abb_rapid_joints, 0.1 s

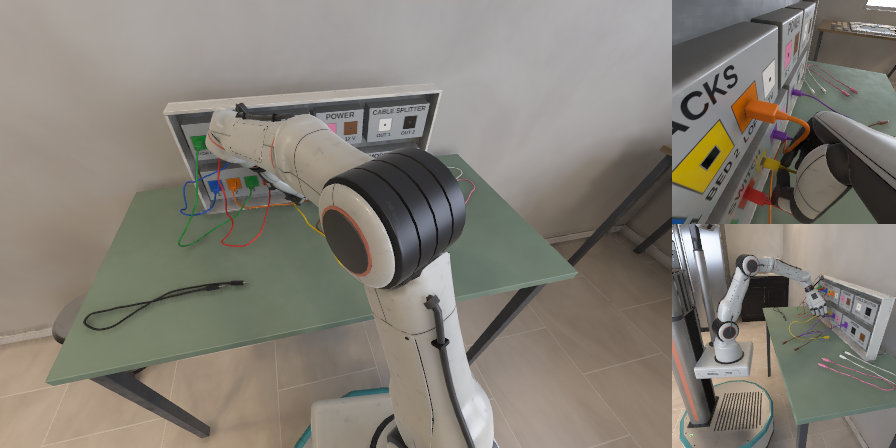R joints -32 21 87 -60 79 118, 688 229 89, 44 23 -87, 12 -97 -20, 0, tips 24 53 155, 26 80 157, 9 62 106, -14 57 94, -30 56 84. Torso joints 312. Base. Camera 23 149 583, 71 -7 -70, -10 -100 0
MoveAbsJ [-31.8,20.6,87.0,-60.0,79.4,117.6], vmax, fine, tool0;
g_MoveTo 0.0;
Set_thumb [24.5,53.3,154.8];
Set_index [26.2,79.8,157.2];
Set_middle [8.9,61.7,105.6];
Set_ring [-14.0,57.5,93.7];
Set_little [-30.0,55.5,84.3];
Set_torso [312.5];
Set_base [0.0,0.0,0.0];

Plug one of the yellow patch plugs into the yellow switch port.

MoveAbsJ [-31.8,20.6,86.9,-60.0,79.4,117.6], vmax, fine, tool0;
Set_thumb [25.0,57.2,153.4];
Set_index [26.7,77.1,155.7];
Set_middle [8.7,61.9,105.9];
Set_ring [-14.1,57.7,93.6];
Set_little [-29.5,55.6,84.3];
Set_base [0.1,0.0,0.0];
